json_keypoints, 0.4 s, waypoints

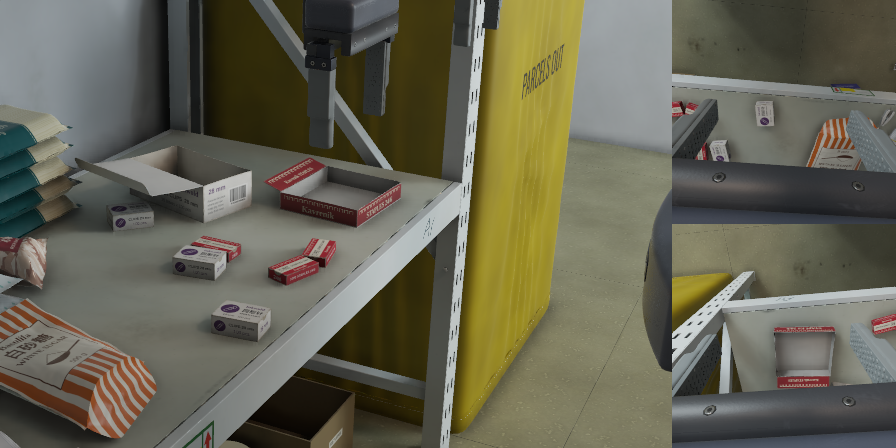R 478 -257 271, 0 0 -100, 0 100 0, 110. L 449 213 275, 0 0 -100, 0 100 0, 110. Camera 38 1147 584, 38 -84 -38, -91 -42 4
{"right": {"points": [477.9, -257.4, 391.1, 477.8, -322.4, 271.1, 477.8, -192.4, 271.1]}, "left": {"points": [449.2, 212.9, 395.3, 449.1, 277.9, 275.3, 449.1, 147.9, 275.2]}}

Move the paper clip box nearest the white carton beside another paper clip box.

{"right": {"points": [477.5, -257.4, 382.1, 477.4, -322.3, 262.1, 477.4, -192.3, 262.1]}, "left": {"points": [448.8, 212.9, 386.3, 448.7, 277.9, 266.3, 448.7, 147.9, 266.3]}}
